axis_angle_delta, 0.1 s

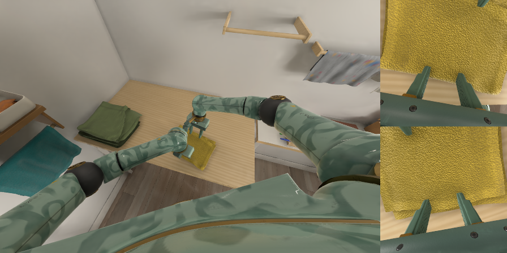R 476 -144 845, -14 13 -98, 68 74 0, 48. L 380 -54 841, 15 -13 -98, -68 -73 -1, 48. Base. Head -14 54. Camera 108 -18 1458, 56 -14 -81, -25 -97 0

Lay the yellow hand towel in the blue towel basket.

right position: 0.0 0.0 -1.6; rotation: -0.05 -0.77 -0.63 0.2
left position: -0.1 0.1 -1.4; rotation: -0.16 0.67 0.73 0.1
base: 0.0 0.0 0.0
head: 0.1 -0.1
